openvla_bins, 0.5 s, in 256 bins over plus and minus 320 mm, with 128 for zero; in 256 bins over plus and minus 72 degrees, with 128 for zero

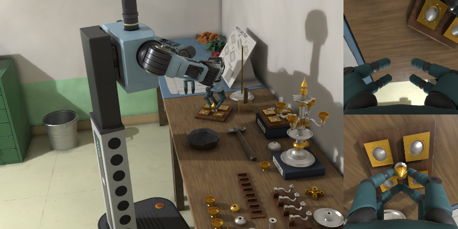R 226 -51 2129, 6 90 44, -84 -19 50, 19, tips 18 -18 130, 19 18 131, -19 5 126, -19 -4 126. L 95 -115 2211, 6 89 44, -1 44 -90, 34, tips 19 25 110, 19 -25 109, -19 -25 110, -19 25 110. Base. Camera 967, -6 -89 -45

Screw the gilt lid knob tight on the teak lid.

130 129 126 130 159 143 11 128 128 128 128 128 128 128 128 128 128 128 127 128 128 128 128 128 128 78 128 128 128 128 128 128 128 128 128 128 128 128 128 128 128
